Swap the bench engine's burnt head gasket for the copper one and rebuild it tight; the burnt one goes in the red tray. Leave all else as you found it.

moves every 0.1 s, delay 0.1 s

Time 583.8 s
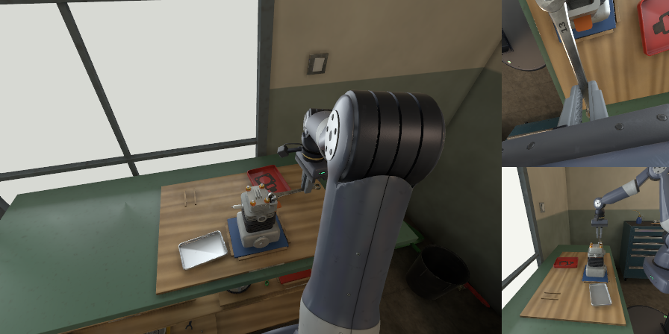C541 R540632383500600500454500589012e534538310

R465499534501456500500
R471499519500467501500
R480500508500479501500
R492499502501491501500
hold
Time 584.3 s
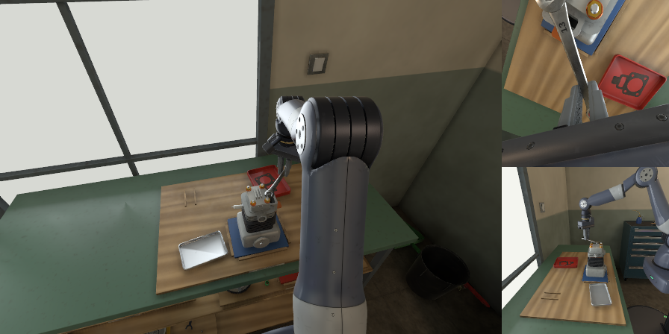C541 R526632396500600500411500546012e529543317

R501499499500500500500
hold
R500499498
R500499497
R500499496
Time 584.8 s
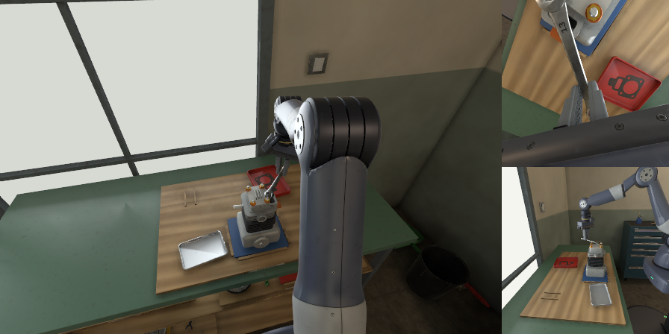C541 R526632396500600500410500544012e529543317

R499499497
R499499497
R499499497
R499499497
R498499498
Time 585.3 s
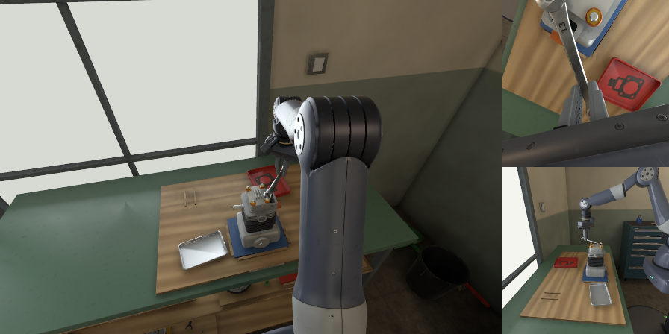C541 R525632395500600501411500545012e529542316

R498499499
R498499499
R498499498
R499499497
R500499496
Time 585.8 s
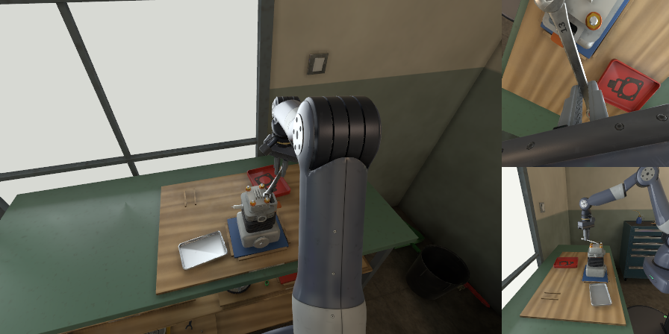C541 R524632395500600500410500543012e528542316

R501499496
R501499497
R501499498
hold
hold
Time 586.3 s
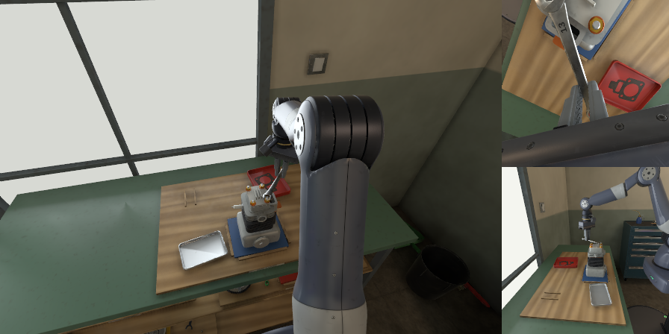C541 R524632393500600500410500544012e528542315

R501500497
R502500495500501500500
R504500494500504500500
R509501493499509500500
R515501490499516500500
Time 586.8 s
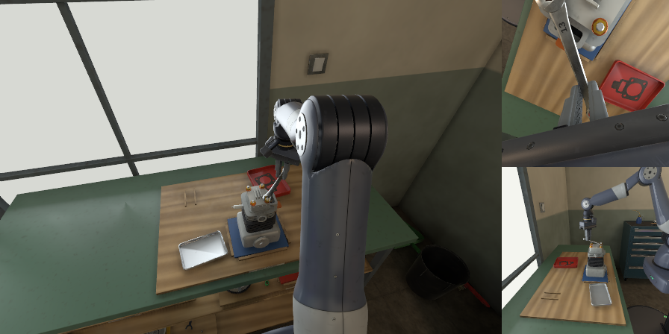C541 R525633392500600500413500549012e529541314

R520499486500523499500
R524499479500530499500
R526499472500536499500
R523499466499538499500
R518499463499538499500
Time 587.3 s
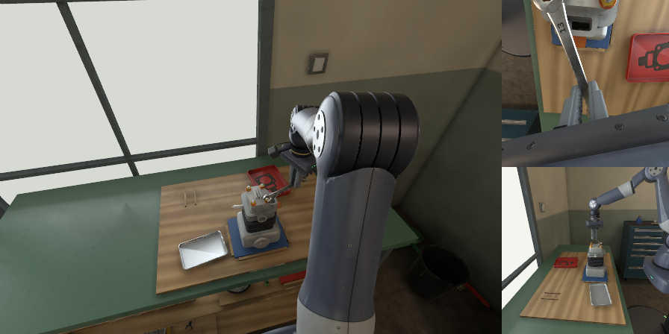C541 R536633382499600501448498585012e533537307

R514499461498538499500
R508498460498537499500
R503499459498538500500
R497499459497538500500
R493499463497534500500
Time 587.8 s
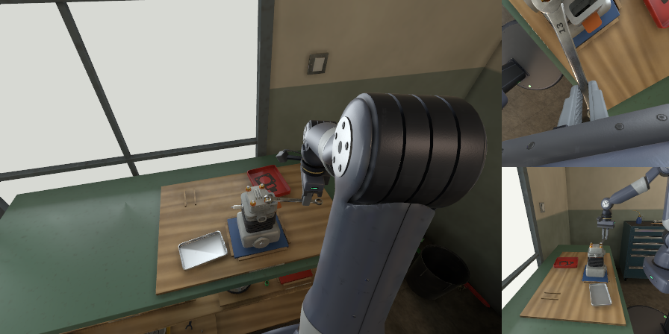C541 R540633364500600503514497599013e534531291

R491499467497529501500
R490499473497523501500
R491499479497518501500
R492499484497513501500
R493499486497510501500
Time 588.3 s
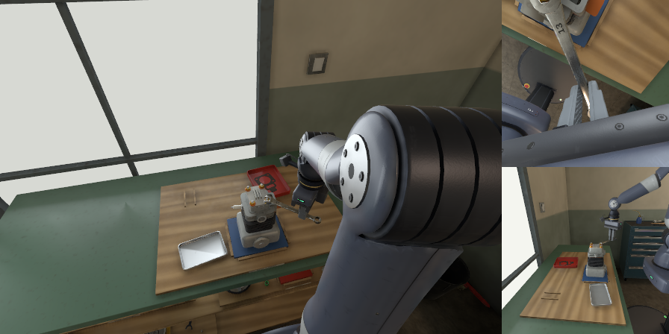C541 R537633353501600502553498585013e532528281

R495499489
R496500491498504502500
hold
hold
R495499490497505501500
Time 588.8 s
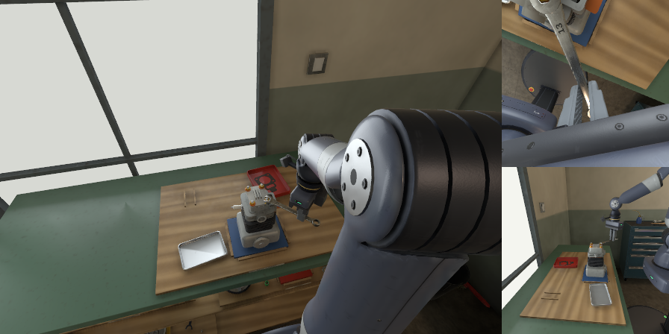C541 R536633352501600503557497582013e532528279

R494499489497507501500
hold
hold
hold
R494500490497506502500
R493501488498508502500
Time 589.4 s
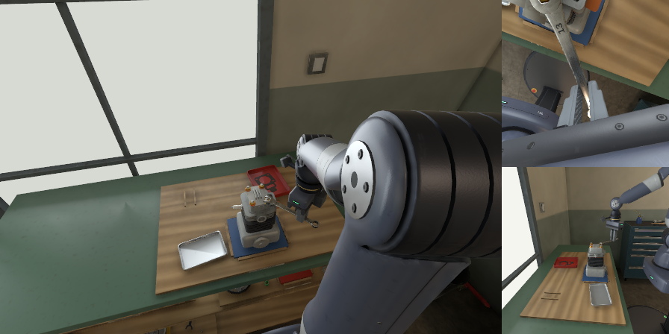C541 R535633351501600502560497580013e531528278

hold
hold
hold
R494500490497505502500
R493500489497507502500
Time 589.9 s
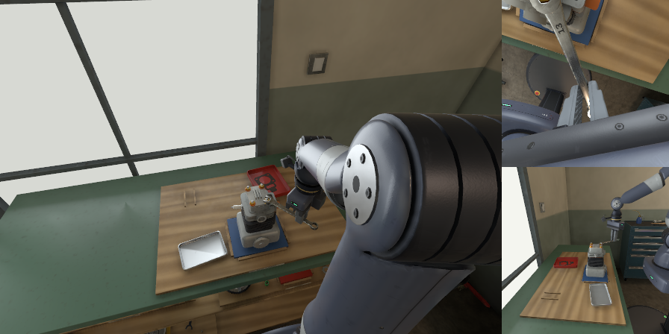C541 R535633350501600503564497576013e531528277

hold
hold
hold
R493499490497506501500
R492499489497508501500
hold
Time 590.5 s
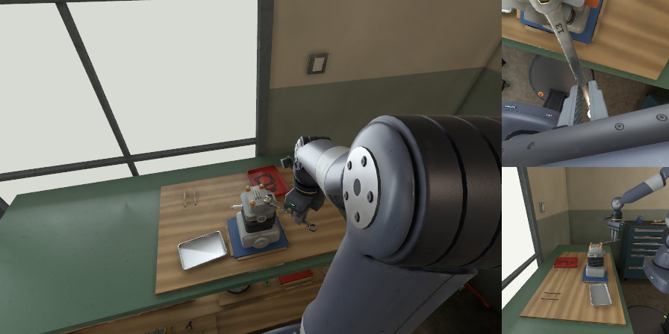C541 R534633348501600502569498573013e531528276

hold
R499500496497497502500
R502500499497492502500
R504500503498491501500
R505500504499492500500
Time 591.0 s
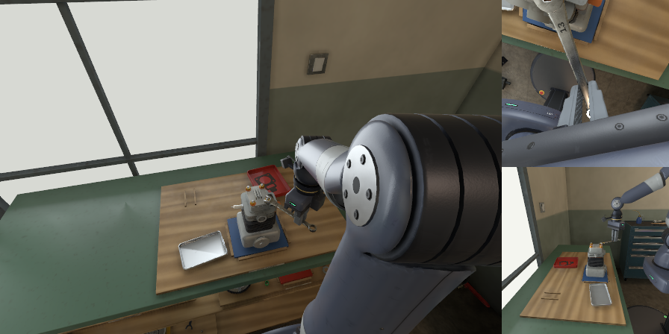C541 R534632349500600500566500575012e532528278

R506500501500495500500
R506500497
R508499496
R509499496
R511498495
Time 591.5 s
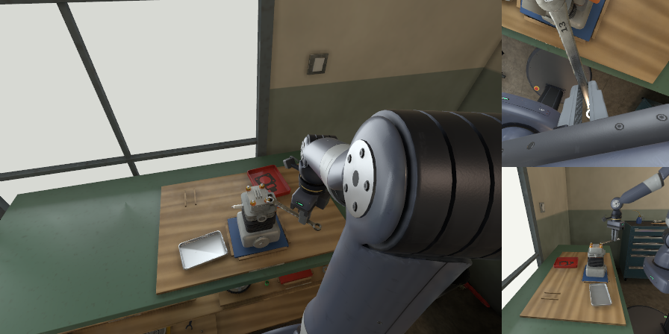C541 R538633349500600500561500579012e532528278

R513495496
R509488502500502500500
R505483511500505500500
R506487529500507500500
R510495545500508500500
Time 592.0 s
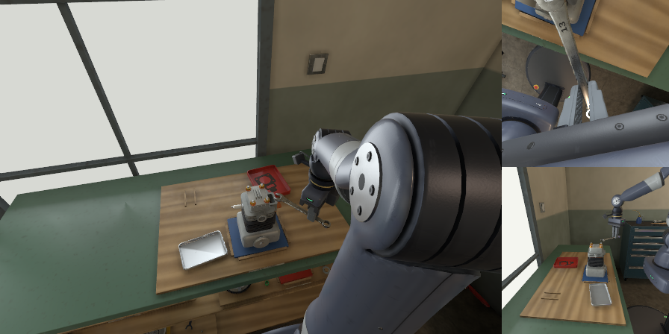C541 R543627352500600500564500577012e533528281

R513500555500509500500
R514502559501509500500
R514505561501510500500
R513510559501510500500
R513517557501510500500
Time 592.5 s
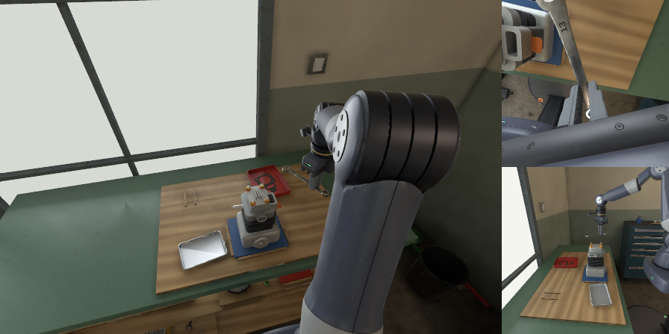C541 R549628379500600499575500566012e537535303

R513523556501510500500
R512527553501510500500
R512531552501510500500
R510534547501510499500
R509541544501511499500
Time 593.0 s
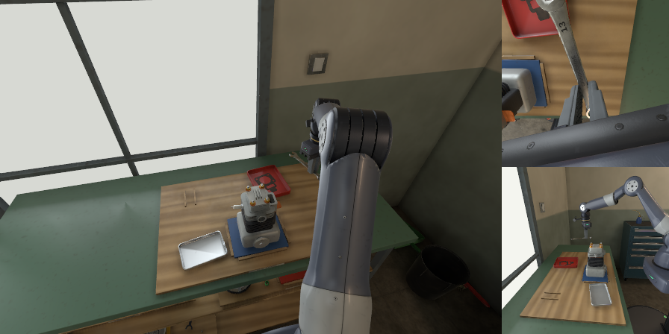C541 R555641410500600499586501550012e542555331

R507549534501511500500
R506554522501510500500
R503555511501510500500
R501551504501509500500
R500542500501507500500
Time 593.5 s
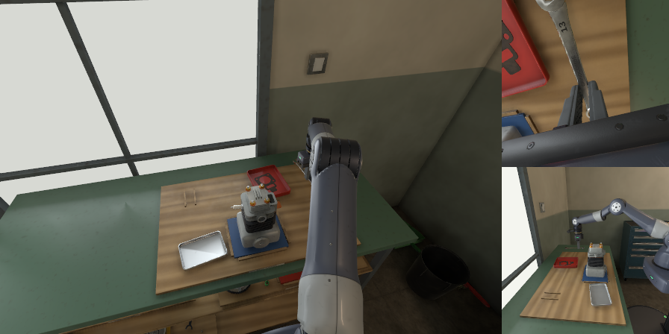C541 R559668426500600499595500532012e545581347

R499531499501505500500
R500519499
R500510499
R500503499
hold
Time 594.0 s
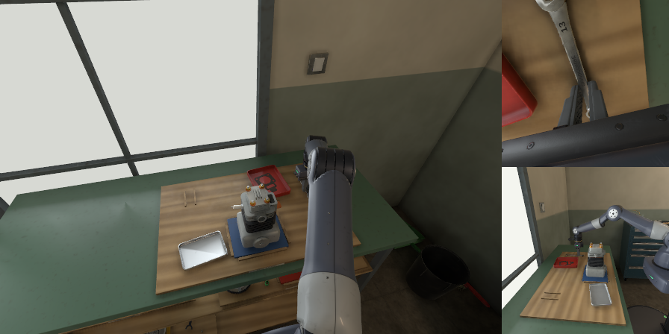C541 R559684426500600500597500524012e546589351

hold
R500500499500500500510
R500500499500500500508
hold
hold
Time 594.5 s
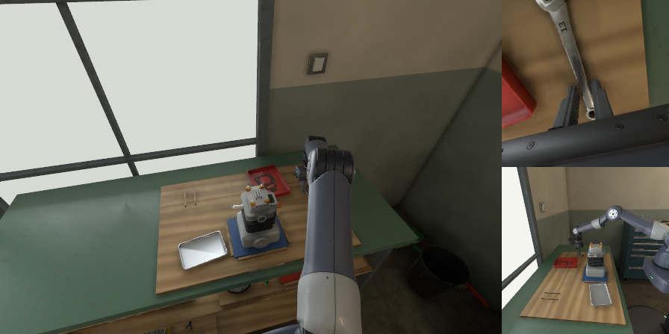C541 R559684426500600500597500524020e546589351

R500492499
R500481499
R500468499
R500457499
R500451499500500500518
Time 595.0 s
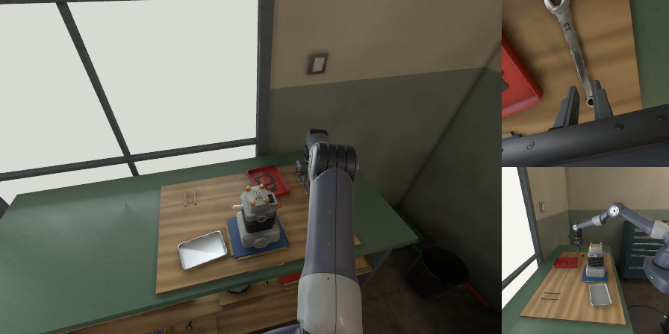C541 R559674426500600500597500524020e545585349

R500450500
R500458500
R500468499
R500482498
R500492499
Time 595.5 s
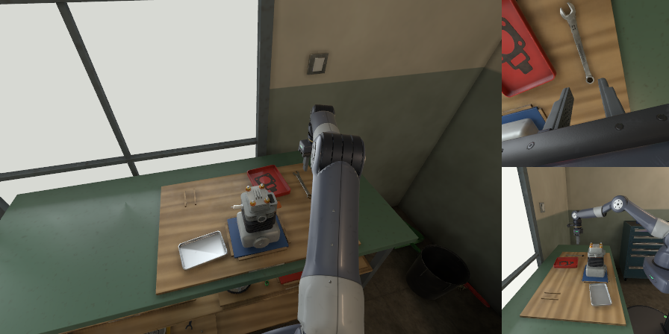C541 R559652426500600500597500524038e545575345

hold
hold
hold
R500499499
hold
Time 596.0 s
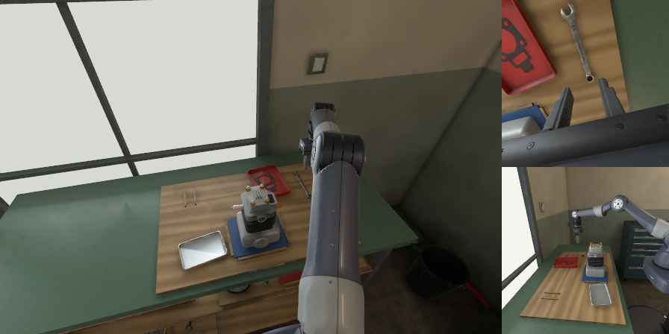C541 R559652426500600500597500524038e545575345

hold
hold
hold
hold
hold
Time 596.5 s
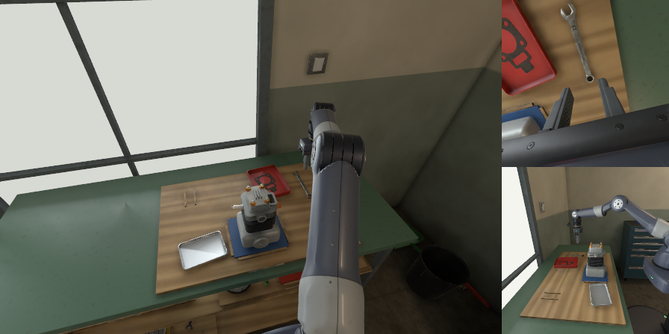C541 R559652426500600500597500524038e545575345

done
